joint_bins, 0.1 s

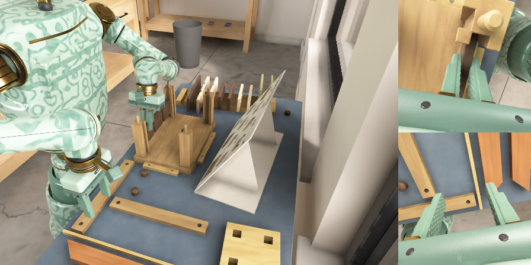R joints 123 72 -120 117 -117 98 13, 420 -362 155, 0 -1 -100, -1 -100 1, 56. L joints 60 17 -63 120 111 -134 -134, 362 3 108, 0 -22 -98, -100 1 0, 11. Torso joints 293. Base. Camera 774 -705 682, -24 76 -60, 95 30 0

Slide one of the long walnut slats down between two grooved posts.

128 128 128 128 128 128 128 129 129 128 127 128 127 130 127 1 128 128 128 128
